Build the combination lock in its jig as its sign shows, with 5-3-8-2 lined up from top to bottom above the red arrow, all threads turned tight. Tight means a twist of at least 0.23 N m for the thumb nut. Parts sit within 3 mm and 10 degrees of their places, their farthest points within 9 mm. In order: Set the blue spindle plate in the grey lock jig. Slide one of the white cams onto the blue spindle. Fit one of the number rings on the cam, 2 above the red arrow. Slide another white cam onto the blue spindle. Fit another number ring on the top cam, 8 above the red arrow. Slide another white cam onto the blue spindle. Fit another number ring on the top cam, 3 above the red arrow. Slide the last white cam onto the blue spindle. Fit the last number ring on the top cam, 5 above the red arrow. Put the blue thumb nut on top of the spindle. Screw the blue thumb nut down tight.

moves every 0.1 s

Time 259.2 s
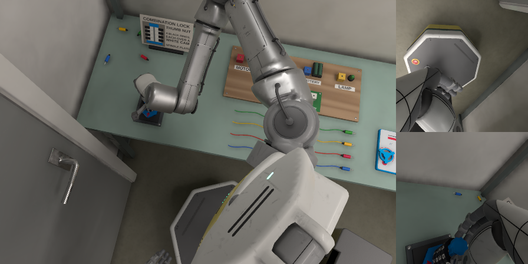C574 R459756355500600500449500586026t515528634i525570635m506570635r488546560e523659389 L470799225562498578487401509103t509510633i525388635m506387635r489387631e494736134

Rt500503500i500499500m500498500
R501500499500498500500t500499500i500501500m500501500
R501500499500497500500
R501500499500496500500i500501500m500501500
R501498499500494500500t500499500i500501500m500501500e500495501
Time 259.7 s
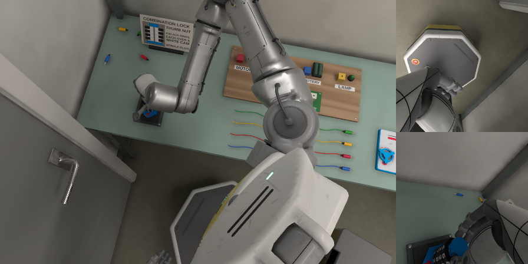C574 R459756354500600500446500584029t515526634i525572635m506572635r488546560e523659389 L470799224562498578487401509103t509510633i525388635m506387635r489387631e494736134

R501497499500489500500t499496500i500504500m500504500
R501497499500480500500t499493500i500508500m500509500r500498504
R501497500500469500500t499495500r501497507e524487506
R501499501500458500500t500498500m500504500r501497507
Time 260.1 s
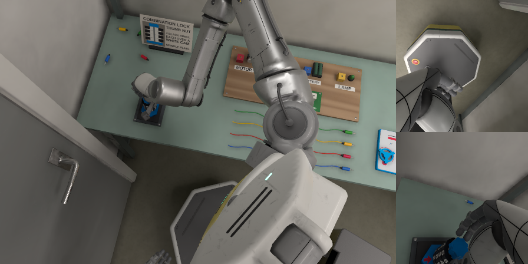C574 R459756354501600501425500566043t514521634i526579635m506580635r489544564e529655390 L470799224562498578487401509103t509510633i525388635m506387635r489387631e494736134

R501499500499450500500r500499506e533483505
R502500500499446500500t500501500m501499500r500500504
R501499500499445501500r500501503e518486501
R501499500499445501500
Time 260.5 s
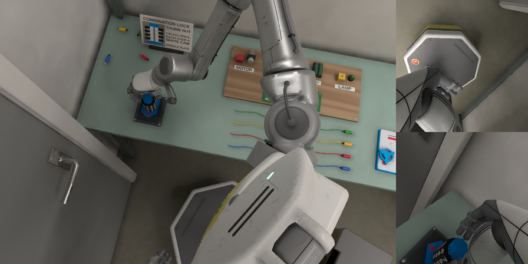C574 R459756354500600501400500495043t514521634i526580635m507580635r489543570e540648392 L470799225562499578487401509103t509510633i525388635m506387635r489387631e494736134

R501499501499446500500
R501499501499446499500
R501498500499446499500
R500498500499446500500
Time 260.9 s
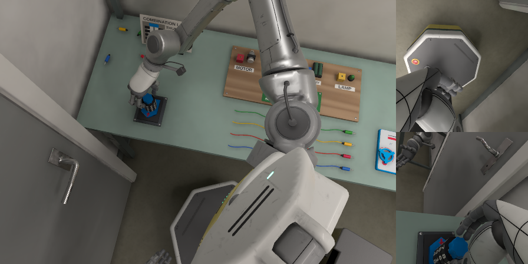C574 R460756354500600501434500425043t514521634i526580635m507580635r489544571e535648391 L470799225562499578487401509103t509510633i525388635m506387635r489387631e494736134

R500499499499446500500
R500499499500446499500
R499499499500446499500
R499499499500446499500e448502481
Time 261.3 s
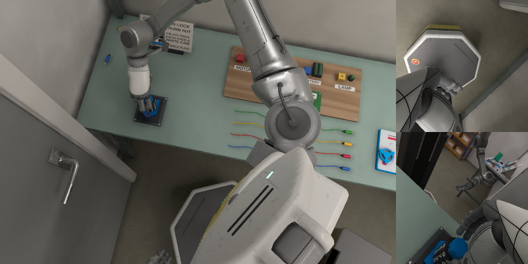C574 R460756354499600500507500400043t514521634i526580635m507580635r489544571e519651387 L470799225562499578487401509103t509510633i525388635m506387635r489387631e494736134

R500499499501446499500
R500498499501445499500
R500498499501446499500
R500499499501450499500e468502481
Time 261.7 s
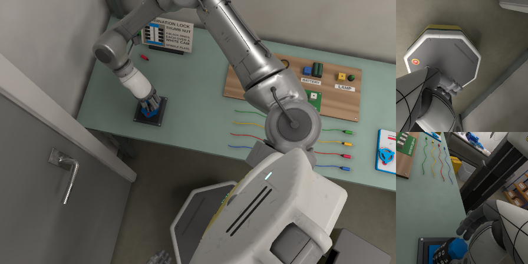C574 R460756355499600500577500436043t514521634i526580635m507580635r489544571e501650379 L470799224562499578487401509103t509510633i525388635m506387635r489387631e494736134

R499499499501456499500
R500499499501466499500
R500499499501476500500
R500499499500488500500
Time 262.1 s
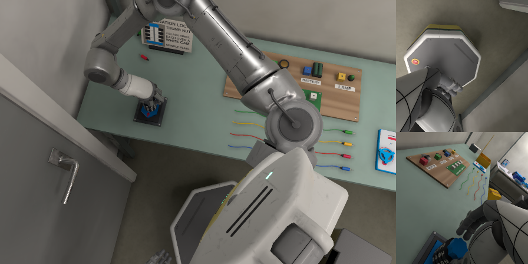C574 R460756354500600500598500482043t514521634i526580635m507580635r489544571e493649373 L470799224562498578487401509103t509510633i525388635m506387635r489387631e494736134

hold
hold
hold
hold
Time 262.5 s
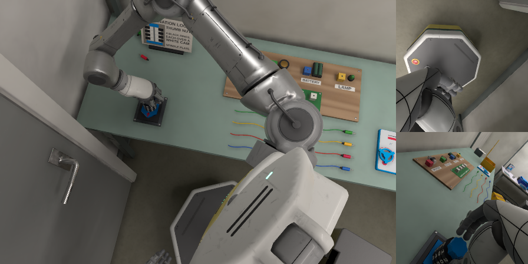C574 R459756354500600500599500485043t514521634i526580635m507580635r489544571e492649373 L470799224562498578487401509103t509510633i525388635m506387635r489387631e494736134

Rt500503500i500497500m500497500
R501500500500501500500t501505500i500495500m500495500
Rt501505500i500495500m500495500
R501499500500502500500t501504500i500495500m500495500
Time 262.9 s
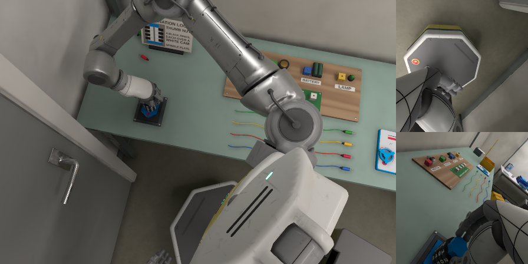C574 R459756354500600500599500484033t515526634i525575635m507575635r489544571e492649373 L470799224562498578487401509103t509510633i525388635m506387635r489387631e494736134

R501499500500503500500t501504500i500495500m500495500
R502500500500504500500t501504500i500495500m500495500
R502500500500507500500t500501500i500499500m500499500
R501500500500512500500t501509498i499496499m499497498r500500499
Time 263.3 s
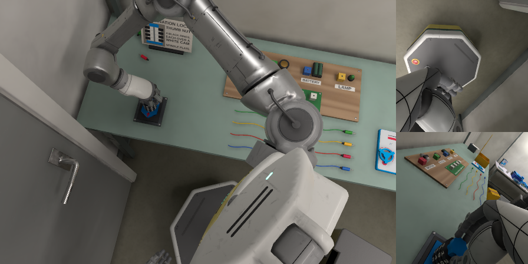C574 R460756354501600500597499475029t515527635i526572636m507572636r489544571e493650374 L470799224562498578487401509103t509510633i525388635m506387635r489387631e494736134

R501501500500522500500t502517496i499493498m499493497r500500497
R501501500500532501500t502522493i499490497m499490496
R502500500500541501500t502521494r500500497
R502501500500548500500t502521494i498489497m500489497r500500497
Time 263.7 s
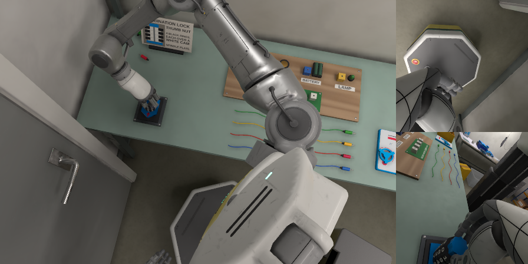C574 R459756354500600500572500431026t515529634i526571635m506571635r489544567e501653379 L470799224562498578487401509103t509510633i525388635m506387635r489387631e494736134

R502501500500552500500t502521494r500500497e538504520
R502500500500553501500t502521494m500490497r500500497
R502501499500553501500t502522493r500501497
R502501499499553501500t501522493r500501497
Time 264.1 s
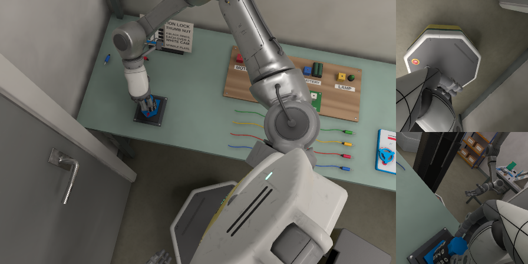C574 R459756354501600501503501400026t515528634i525571635m507570635r489544563e518653387 L470799224562499578487401509103t509510633i525388635m506387635r489387631e494736134

R502500499499553501500t501522494r500501497e545494513
R502500499500553501500t501522494r500501498
R501501499500553501500t501522494
R501501499500553501500t501522493r500501499
